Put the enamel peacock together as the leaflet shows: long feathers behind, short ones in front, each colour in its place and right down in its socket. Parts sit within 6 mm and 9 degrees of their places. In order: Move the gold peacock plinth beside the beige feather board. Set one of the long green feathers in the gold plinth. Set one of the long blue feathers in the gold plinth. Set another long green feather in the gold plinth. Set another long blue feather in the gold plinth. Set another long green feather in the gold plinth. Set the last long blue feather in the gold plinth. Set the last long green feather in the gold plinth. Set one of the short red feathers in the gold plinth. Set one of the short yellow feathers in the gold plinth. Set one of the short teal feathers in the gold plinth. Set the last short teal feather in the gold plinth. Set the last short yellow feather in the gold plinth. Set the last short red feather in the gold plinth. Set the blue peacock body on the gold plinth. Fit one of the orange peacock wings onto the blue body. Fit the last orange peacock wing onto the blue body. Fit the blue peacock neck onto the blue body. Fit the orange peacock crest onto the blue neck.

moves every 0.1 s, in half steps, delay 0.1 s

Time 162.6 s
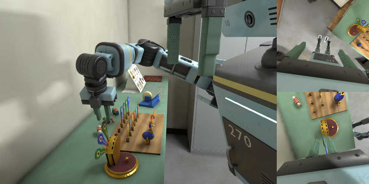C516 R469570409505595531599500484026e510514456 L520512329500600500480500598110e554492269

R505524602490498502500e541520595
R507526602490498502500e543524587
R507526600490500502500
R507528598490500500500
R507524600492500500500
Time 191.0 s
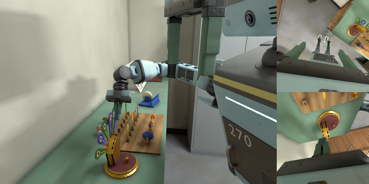C516 R475588440490584446599501484003e549541506 L521512329500600500480500598110e554492269

R498508494
R500500500
hold
hold
hold
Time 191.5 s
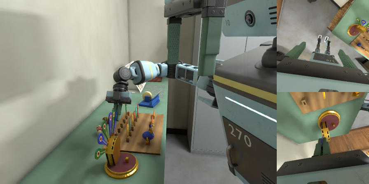C516 R475588439490584446599501484003e549541506 L520512329500600500480500598110e554492269

hold
hold
R500500500500500500523
hold
hold
hold
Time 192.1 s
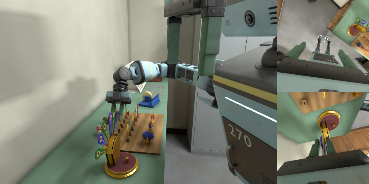C516 R475588439490584446599501484026e549541506 L520512329500600500480500598110e554492269

hold
hold
R502482512
R505460528
R508444550502500500500
R510444572506500498500
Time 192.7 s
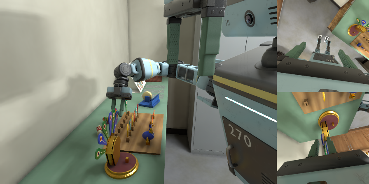C516 R476583444490584446599502484026e551541507 L520512329500600500480500598110e554492269

R509470592512498498500
R505504606518498495500
R504520612522500495500
R506526614524500495500
R506526614524500495500
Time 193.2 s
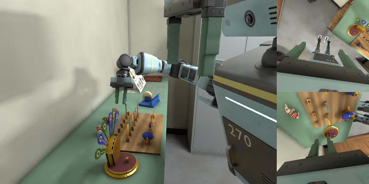C516 R477579471492591459599501484026e556542509 L520512329500600500480500598110e554492269

R506526616524500495500
R506526614524500495500
R504526614524498495500
R504524614524498495500
R506526614526500495500
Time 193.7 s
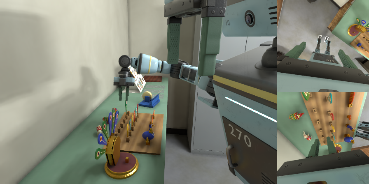C516 R479586502497598479599500485026e558543509 L520512329500600500480500598110e554492269

R504524612524500497500
R503522608524500497500
R503518584520500497500
R502512558514500498500
R499506528
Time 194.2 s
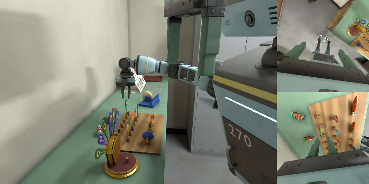C516 R480591529500600497599500485026e554543508 L520512329500600500480500598110e554492269

R498502510
hold
hold
hold
R500518500
R498534500
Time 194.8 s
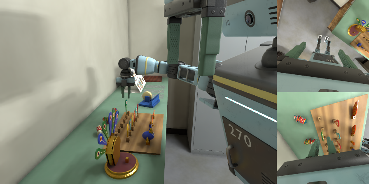C516 R479592531500600499599500485026e553543508 L520512329500600500480500598110e554492269

R498544500
R498548500
R500544500
R500534500
R500518500
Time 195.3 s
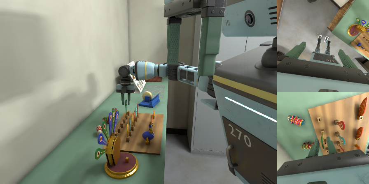C516 R479604531501600499599499485026e553544508 L520512329500600500480500598110e554492269

hold
hold
R500500500502500500474
hold
hold
hold
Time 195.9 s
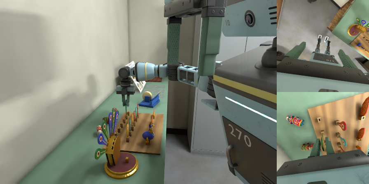C516 R479605531500600500599500485010e553545508 L520512329500600500480500598110e554492269

hold
hold
R500480500
R500456498498498500500
R500432490496498500500
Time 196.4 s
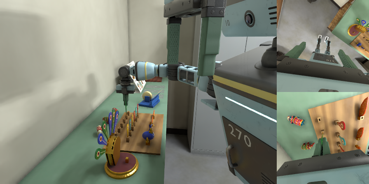C516 R479602531500600500599500486003e553545508 L520512329500600500480500598110e554492269

R499420478490500502500
R498438452480500503500
R498468426470500503500
R497490414466500505500
R497500414464502507500
